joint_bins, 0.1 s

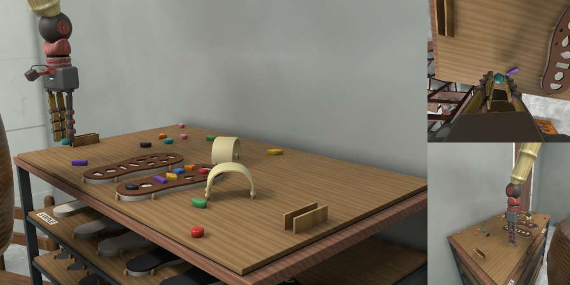R joints -2 -15 68 103 3 23 -6, 383 20 93, 1 2 -100, 10 -100 -2, 26. Torso joints 347. Base. Camera -280 -1153 369, 71 67 -24, 68 -73 -3

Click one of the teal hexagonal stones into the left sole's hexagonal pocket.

140 130 127 127 127 129 109 32 128 128 128 128
